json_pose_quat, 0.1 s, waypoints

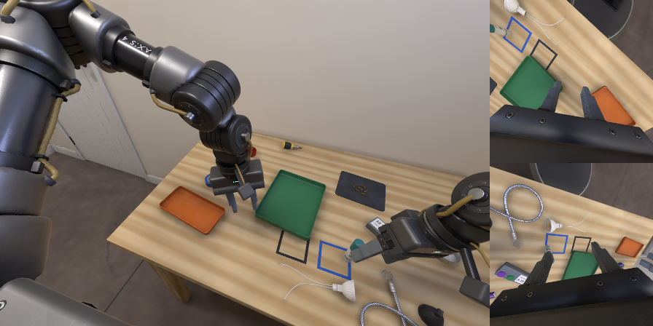R 372 -170 976, -1 35 -94, -37 87 33, 74. L 415 114 973, 0 -17 -99, -37 92 -16, 38. Base. Camera 130 25 1379, 71 22 -67, 30 -95 0
{"right": {"position": [0.372, -0.170, 0.976], "rotation": [0.031, -0.188, 0.966, 0.177], "gripper": 0.074}, "left": {"position": [0.415, 0.114, 0.973], "rotation": [0.016, 0.185, -0.979, 0.082], "gripper": 0.038}, "base": [0.000, 0.000, 0.000]}

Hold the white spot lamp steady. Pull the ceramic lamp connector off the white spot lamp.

{"right": {"position": [0.369, -0.191, 0.943], "rotation": [-0.022, 0.089, 0.972, 0.214]}, "left": {"position": [0.399, 0.041, 0.939], "rotation": [-0.010, -0.098, -0.990, 0.104], "gripper": 0.039}, "base": [0.000, 0.000, -0.001]}
